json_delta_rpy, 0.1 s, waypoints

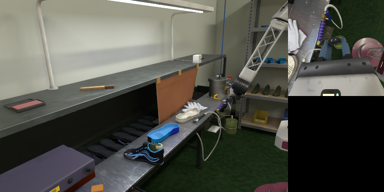R 461 102 137, 34 -68 -65, -89 -45 0, 30. Camera 75 1616 602, 61 -74 -29, -78 -63 -4

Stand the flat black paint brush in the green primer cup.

{"arm": {"position": {"x": 0.0, "y": -0.1, "z": -20.0}, "rotation": {"roll": 0.4, "pitch": 0.0, "yaw": 0.5}, "grip": 0.00}}
